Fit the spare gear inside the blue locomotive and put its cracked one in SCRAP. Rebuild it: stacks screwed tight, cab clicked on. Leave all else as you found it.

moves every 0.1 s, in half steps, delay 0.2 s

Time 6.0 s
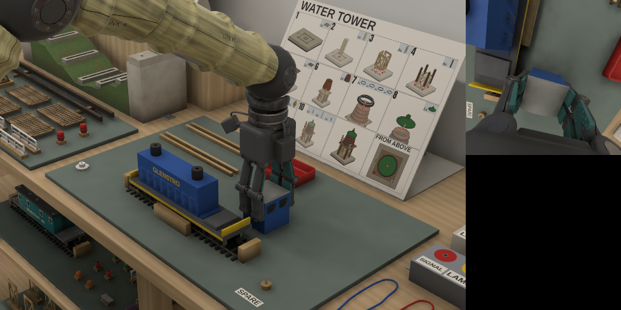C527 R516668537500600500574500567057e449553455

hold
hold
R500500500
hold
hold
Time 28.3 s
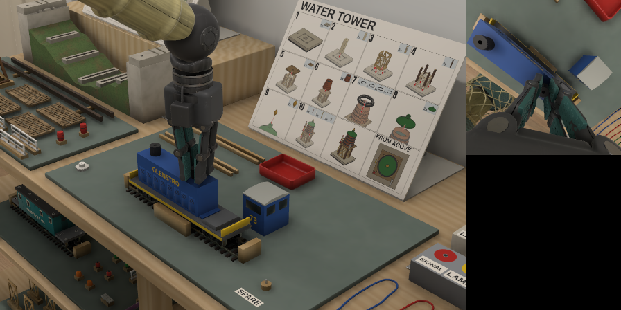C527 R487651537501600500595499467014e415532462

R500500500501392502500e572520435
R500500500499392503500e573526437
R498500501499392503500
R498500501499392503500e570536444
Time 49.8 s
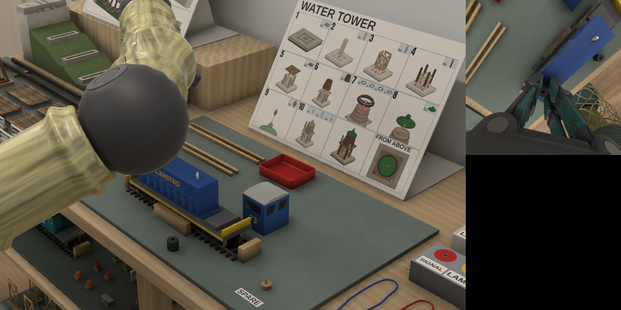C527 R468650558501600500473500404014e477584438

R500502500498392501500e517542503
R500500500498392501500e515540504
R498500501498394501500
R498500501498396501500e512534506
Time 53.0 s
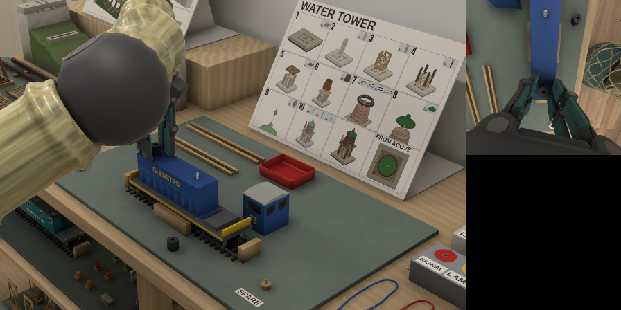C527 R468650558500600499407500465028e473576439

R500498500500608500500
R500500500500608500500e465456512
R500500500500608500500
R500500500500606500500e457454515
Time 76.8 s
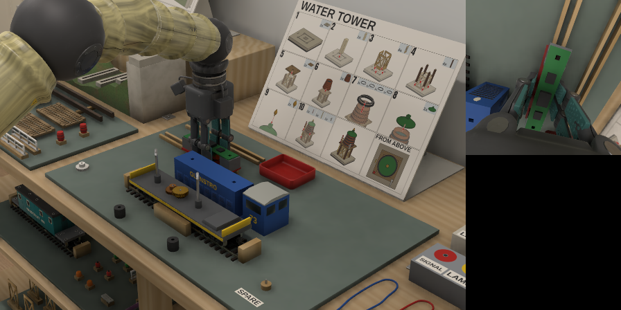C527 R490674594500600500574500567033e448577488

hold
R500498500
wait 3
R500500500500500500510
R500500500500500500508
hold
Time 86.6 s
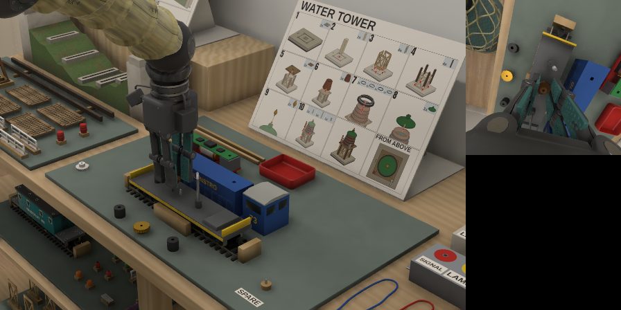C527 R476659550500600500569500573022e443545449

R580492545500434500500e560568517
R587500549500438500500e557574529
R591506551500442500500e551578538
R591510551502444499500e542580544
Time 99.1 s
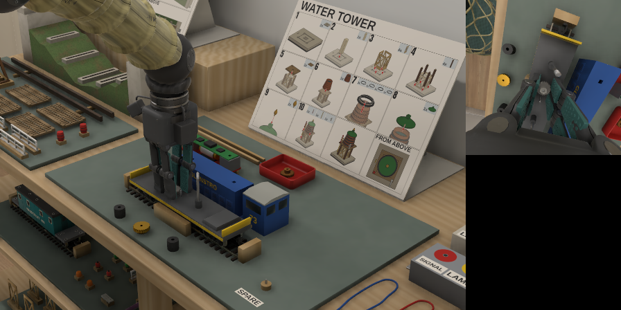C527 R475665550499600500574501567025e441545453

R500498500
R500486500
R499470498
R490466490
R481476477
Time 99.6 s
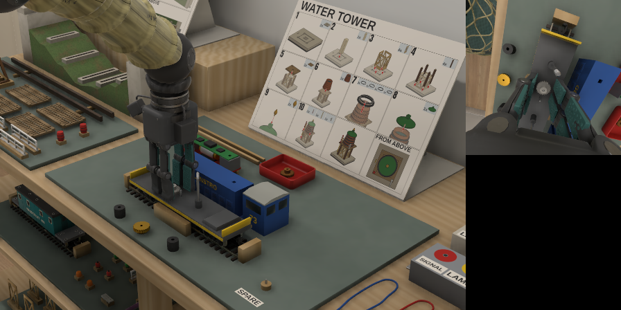C527 R476664550499600500574501567033e441544453

R468494454
R453510433e480468450
R451522429e484474455
R459532441e488484469
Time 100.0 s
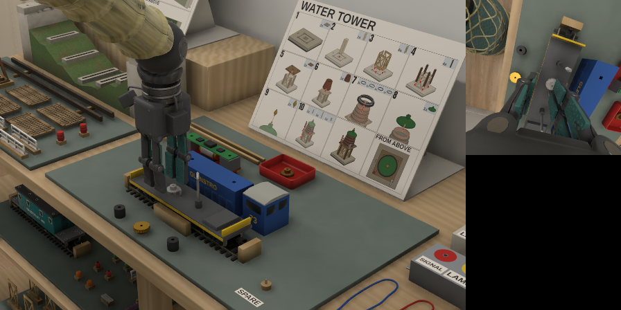C527 R472660544500600500574500567033e437539448

R474536467e496496491
R489532488e505504507
R499520498e506506508
Re503504505
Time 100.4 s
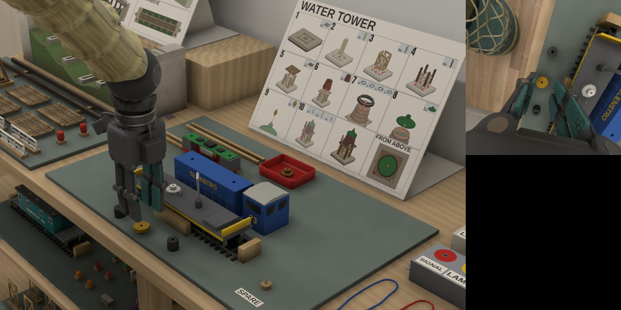C527 R463666532500600500574500567033e434535441

hold
hold
R500518500500502500503
R500534500500502500503
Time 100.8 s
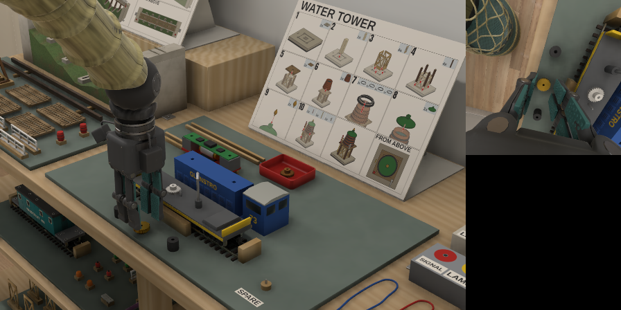C527 R463669532499600500574500567033e435536442

R501528502
R500510500
hold
hold
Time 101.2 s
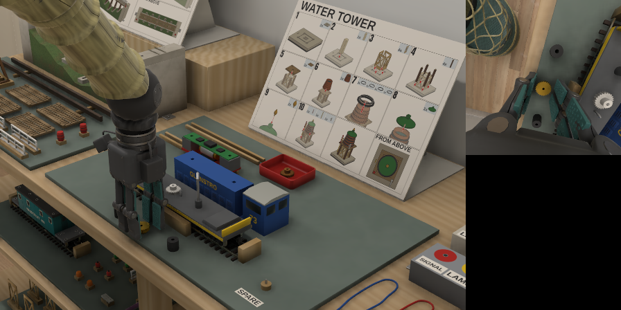C527 R463674532499600500575501566036e436537445

hold
hold
hold
R500500500500500500484
hold
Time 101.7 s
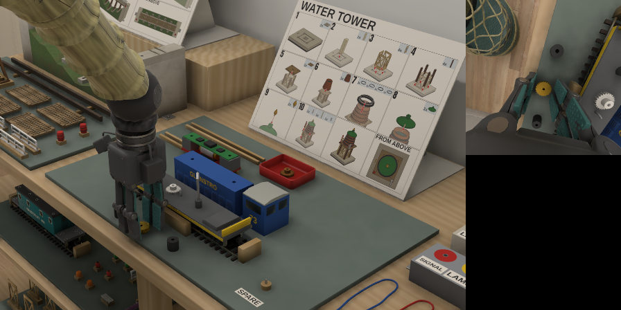C527 R463674532499600500575500566036e436537445

hold
hold
R498488501
R498470501500500500495e496492483
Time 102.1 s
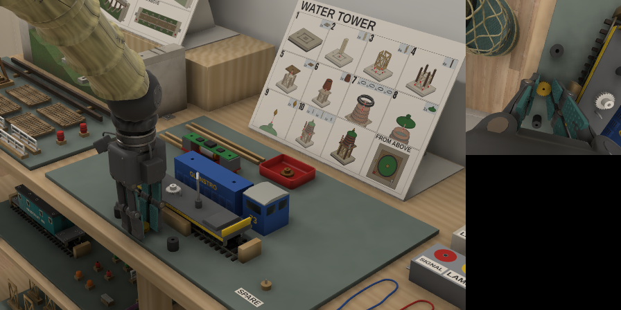C527 R463674532499600500575501566024e436537445

R502458503e494490477
R508456504e495492482
R523458518e502498492
R542458539e513510508
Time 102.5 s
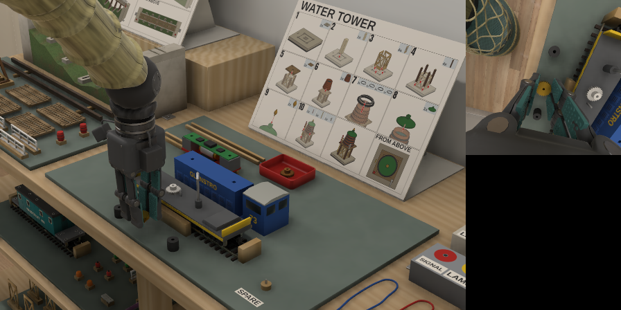C527 R464667532500600500575500566024e435536442

R557466550e522522524
R562476554e526528531
R551490545e522526528
R531504527
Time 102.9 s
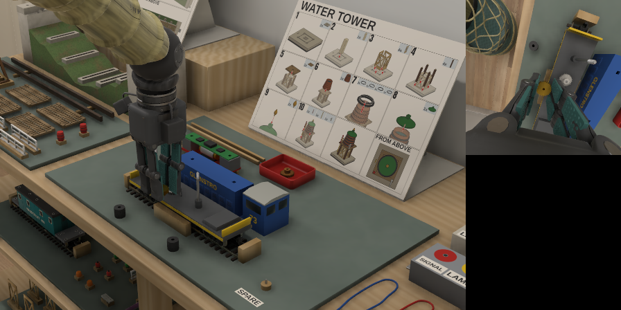C527 R473659541499600500575501566024e437538443

R512510511
hold
hold
hold
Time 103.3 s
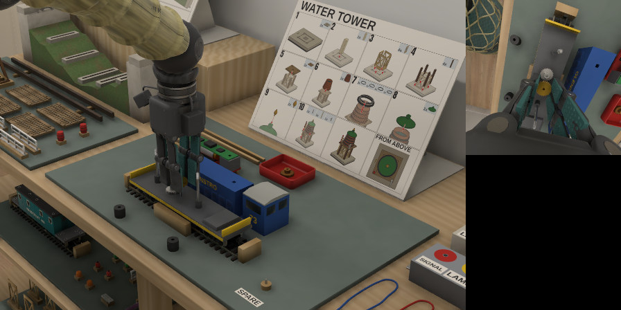C527 R479660546499600500575501566024e441542448

R500500500
R500502500
R502506499
R502510499
R500512500
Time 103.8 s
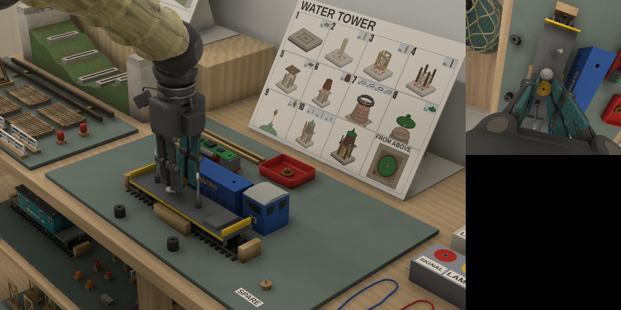C527 R479660546499600500575501566024e441542448

R500510500
R500510500
R500510500
R498512501
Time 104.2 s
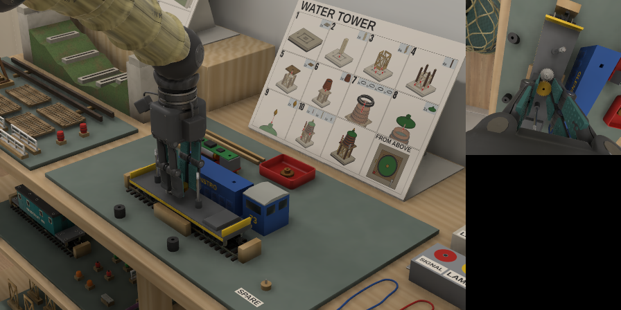C527 R479662546499600500575501566024e442543449

R498508501
hold
R500500500
hold
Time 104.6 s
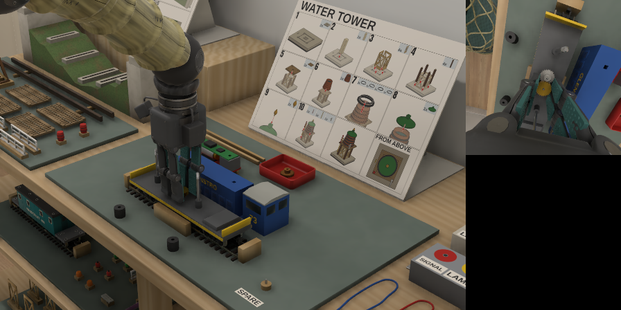C527 R479664546499600500575501566024e442544450

hold
R500500500500500500517
hold
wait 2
R500492500
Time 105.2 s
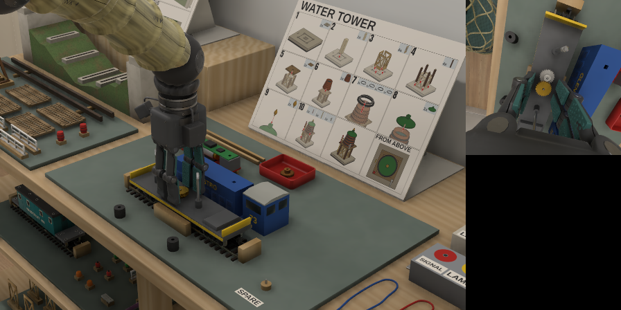C527 R479664546499600500575501566041e442544450

R500474500
R502462513e497494495
R507460534e500504510
R514468559e501516536
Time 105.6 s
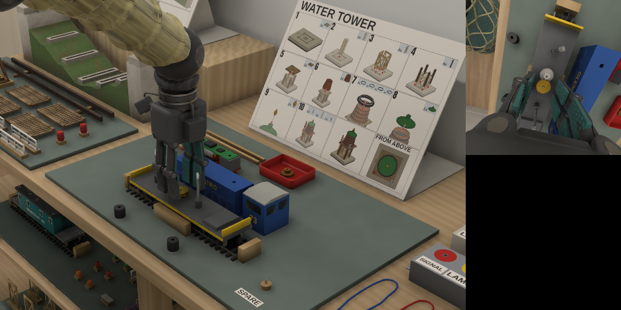C527 R479661546499600500575501566041e441543449

R520476581e504530558
R521486597e507540573
R522494602e507548580
R524502601e505554581
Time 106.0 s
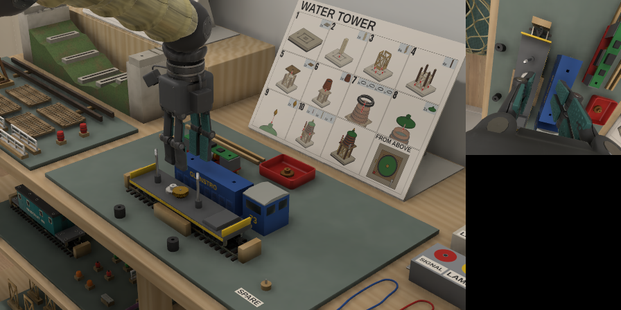C527 R483654560499600500575501566041e442546456

R522506599e505562581
R522514594e504566580
R522522587e504570575
R515526567e502558559
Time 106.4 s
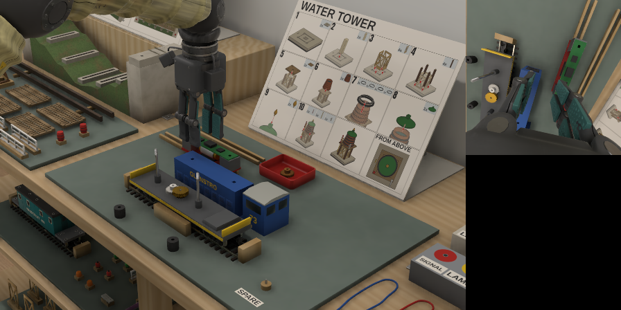C527 R487654582499600499575501566041e443558474

R509526538e502536535
R505518514e502516513
R502508503
R500502500
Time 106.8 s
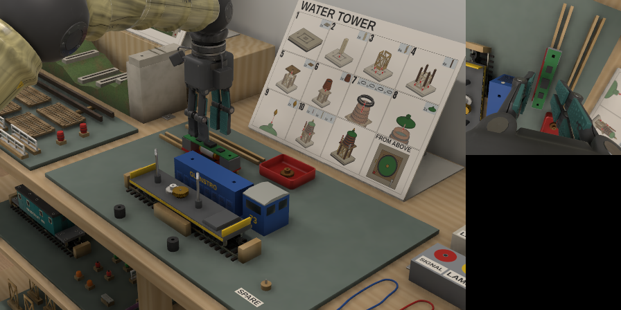C527 R490660594499600499575501566041e444571487

hold
hold
R500514500
R500532500500498500500
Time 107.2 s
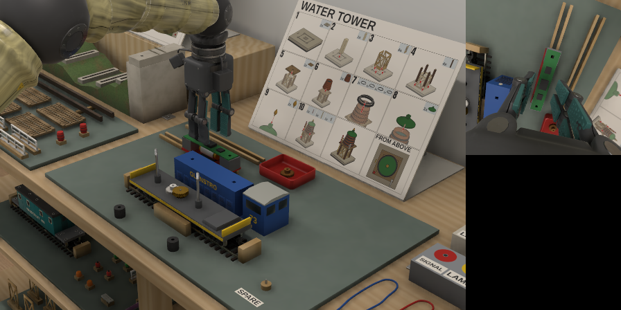C527 R490660594499600500575501566041e444571487

R500552500
R500558500
R498548501
R498530501e508512502
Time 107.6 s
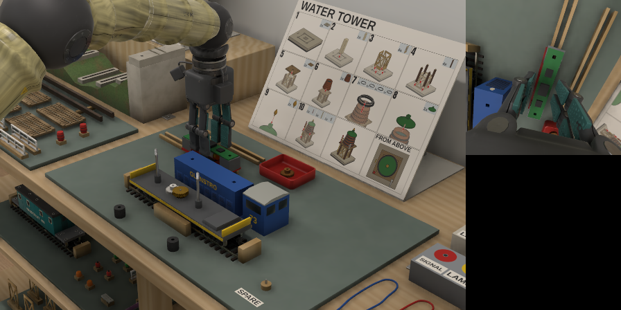C527 R490668594499600500574501567041e445574488

R499514498
hold
hold
hold
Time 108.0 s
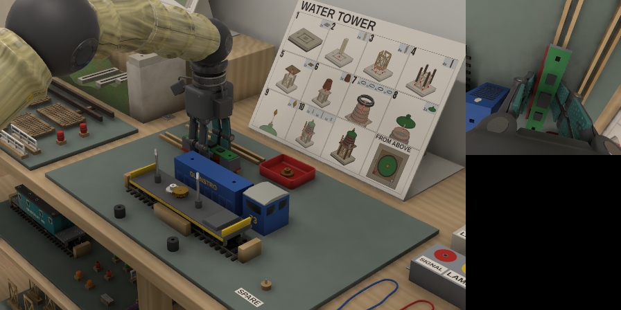C527 R490674594499600500574501567041e446576489

R500498500500500500460
hold
hold
hold
hold
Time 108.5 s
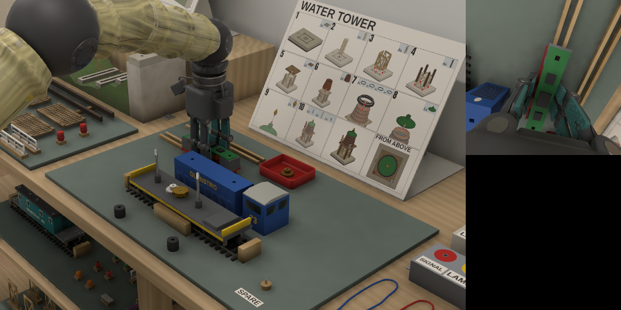C527 R490674594499600500574501567033e446576489

hold
R500486500
R500468500
R498448490
R492434479
R489434464e491450460
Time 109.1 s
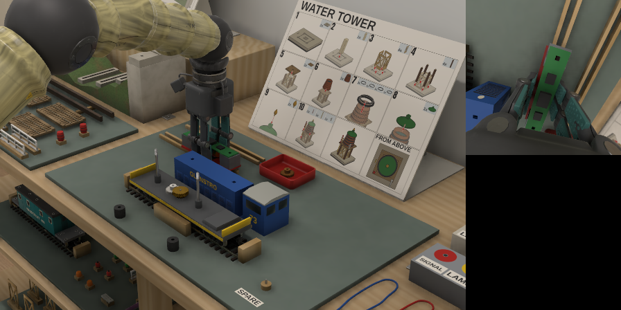C527 R490672594499600500574501567033e446575489

R487442453500500500500e493446451
R484450445e492444447
R483452441e490444444
R481458438e491448441
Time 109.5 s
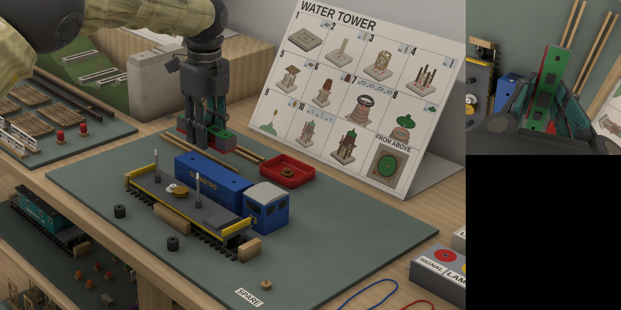C527 R488659587500600500574500567033e444565481

R482462435e491450441
R480466433e489452439
R480470433e489454439
R481476430e488458440
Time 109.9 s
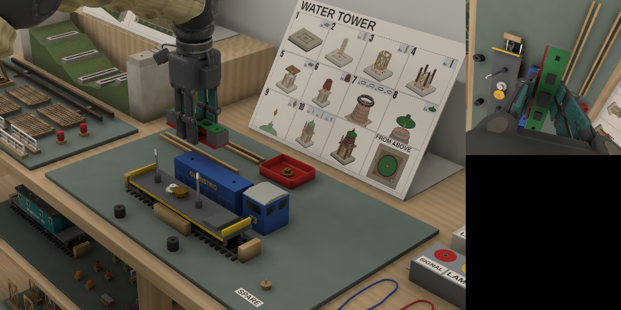C527 R485650573500600500574500567033e441553468

R481480430e487460439
R479486432e488466440
R483492437e490470446
R487504453e495482462
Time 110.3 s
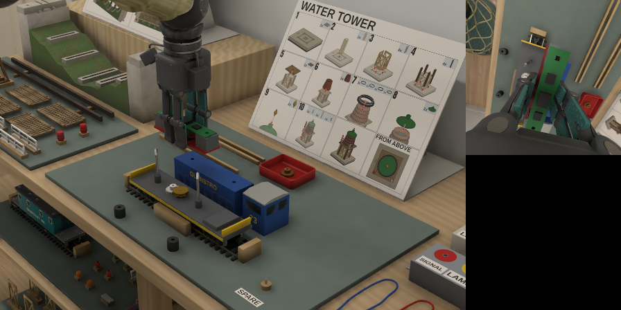C527 R481646559500600500574500567033e439543454

R491514470
R495518486
R499514496
R500506500
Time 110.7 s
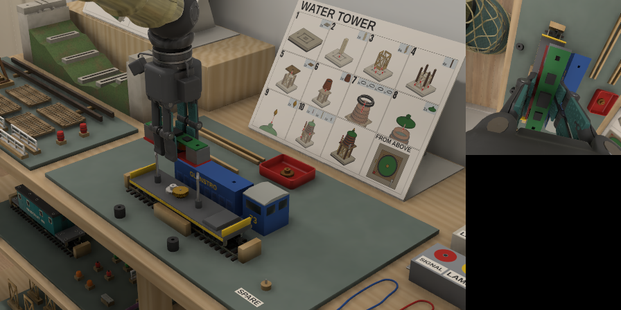C527 R478646548500600500574500567033e437539446

hold
hold
hold
hold
hold
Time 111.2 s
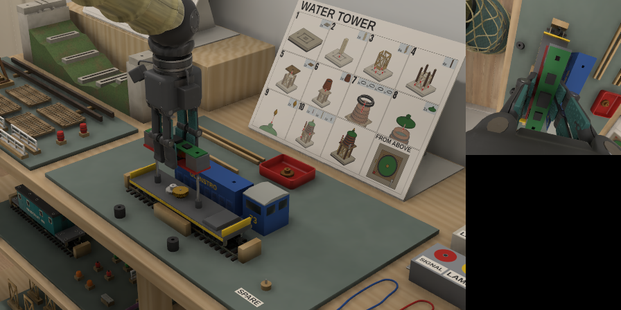C527 R478649547499600500574500567033e438539446

R500500500500502500500
R499504498
R497506499
R498508501
R500508500
R500508500
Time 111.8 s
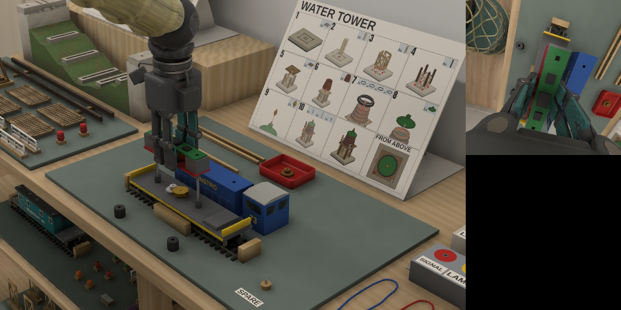C527 R478650547499600500575500566033e438539447

R500508500
R498506501
R497504499
hold
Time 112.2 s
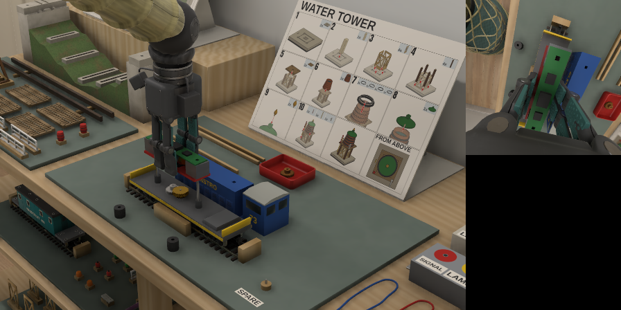C527 R478652547499600500575501566033e438540447

R500498500
hold
R503498501
hold
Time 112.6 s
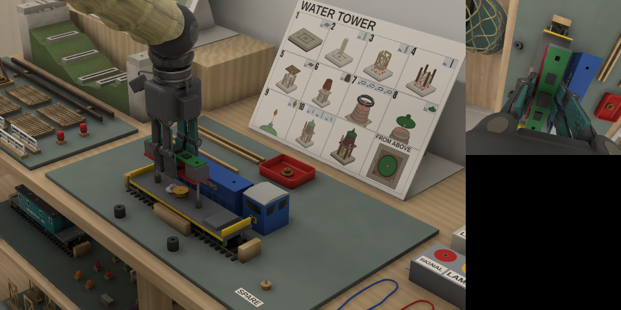C527 R478653547499600500575500566033e438540448

R500498500
R497500499
R499500498
R499500498
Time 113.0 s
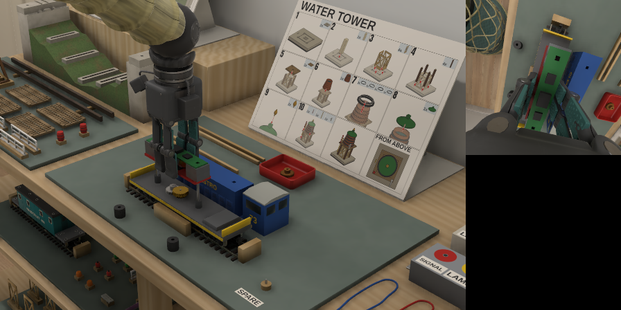C527 R478653547499600500575500567033e438540448

hold
R498498501
R499498503
R499500503
R500500500
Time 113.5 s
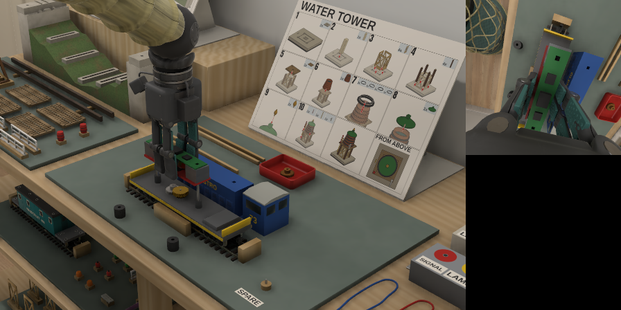C527 R478654547499600500575500566033e438540448

R499500498
R499504498e506504498
R500508500e507506500
R500510500e506504501
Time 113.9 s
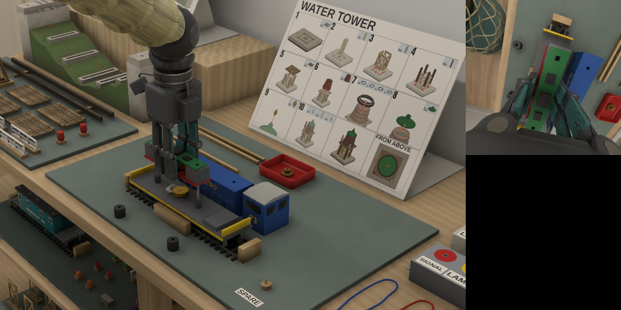C527 R478654547499600500575500566033e438540448

hold
R498500501
hold
R500498500
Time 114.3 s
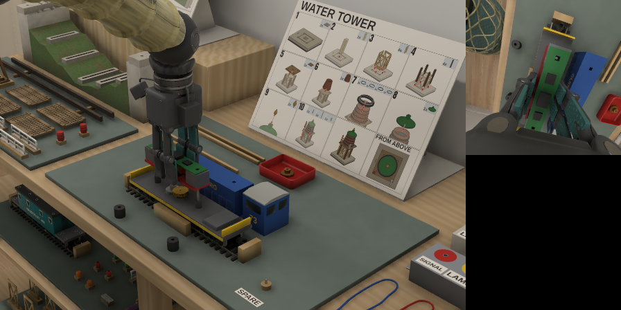C527 R478656547499600500575501566033e440541448

hold
R499500498
R499506498
R500510500
R500506500
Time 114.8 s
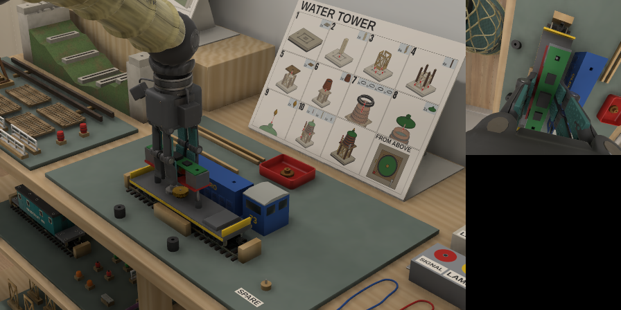C527 R478657547499600500575500566033e440541448

R502502499
R500500500
hold
R498500501
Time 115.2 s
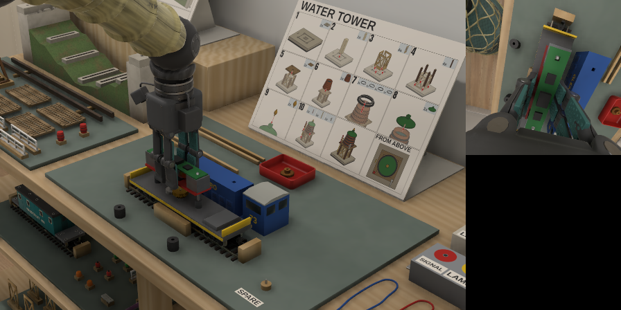C527 R478658547499600500575500566033e440542449

R497500499
hold
R501498497
R501500497
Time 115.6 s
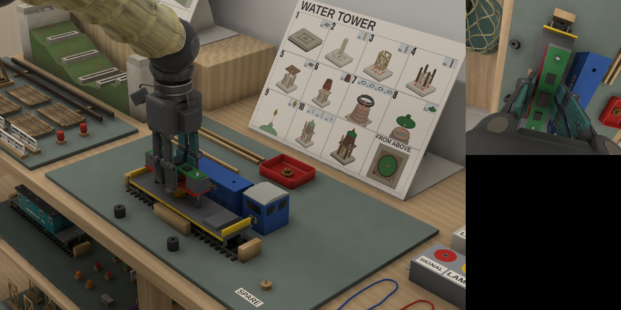C527 R478659547499600500575500566033e440542449

R500500500
R500504500
R500506500
R498508501
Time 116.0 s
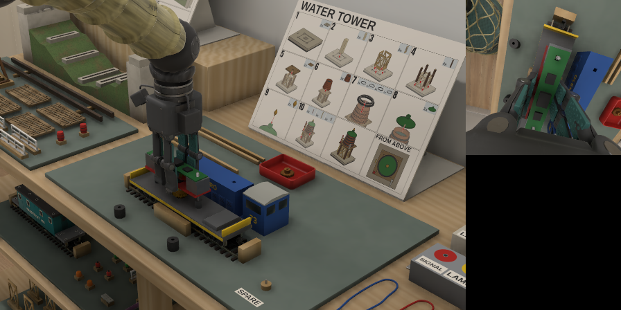C527 R478659547499600500575500566033e440542449

R498510501
R500510500
R500508500
R499506498
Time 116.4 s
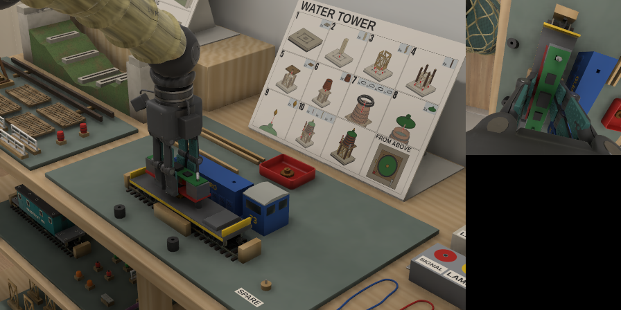C527 R478662547499600500575501566033e441543450

R497504499
hold
hold
R500502500500500500523
hold
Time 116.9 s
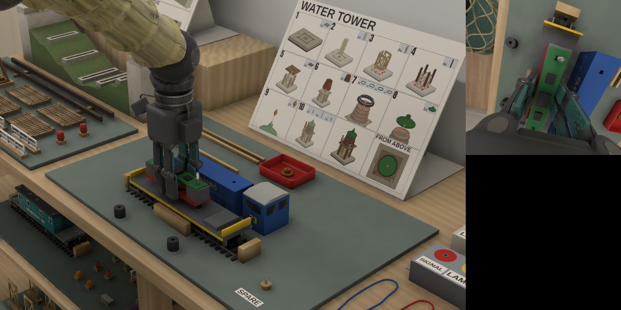C527 R478663547499600500575500567033e441543451

hold
hold
R500498500
R500484500e502498492
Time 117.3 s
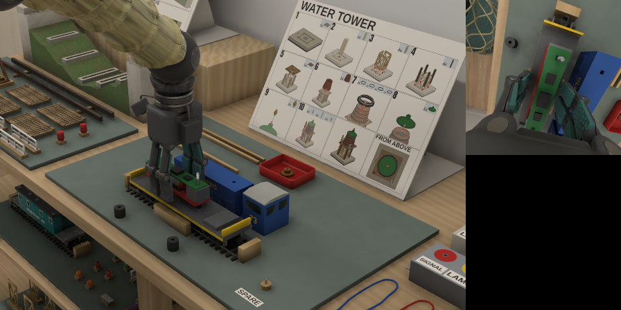C527 R478664547499600500575500567056e441543451

R500466500e495492486
R500450500e489486484
R501444502e487484485
R510454510e497494495
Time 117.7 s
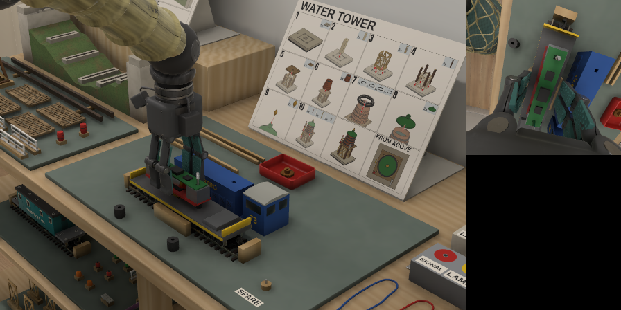C527 R478659547499600500575500567056e441543449

R523470523
R543488541
R559500554
R557520550e532548546
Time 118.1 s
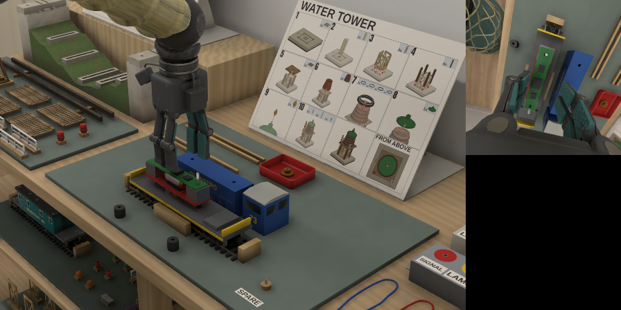C527 R481650551499600500575500567056e440541449

R543538538e531546537
R524538520
R507526507
R498512501
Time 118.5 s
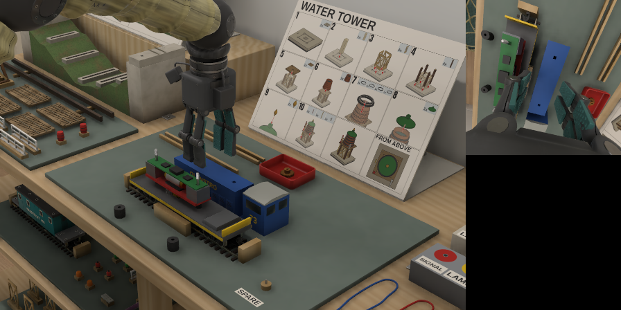C527 R492655560499600500575501567056e446551458

hold
hold
hold
R502520499
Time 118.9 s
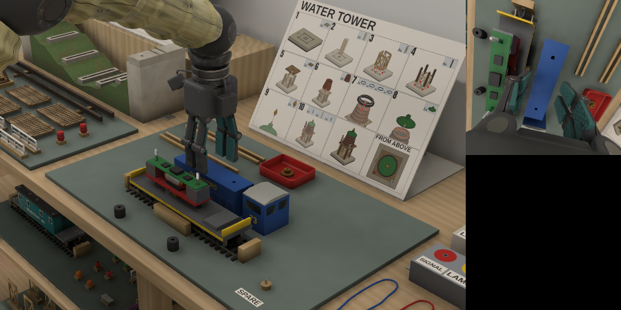C527 R492658561499600500575500567056e447553460

R503540498
R502548499
R498538501e512516506
R498520501
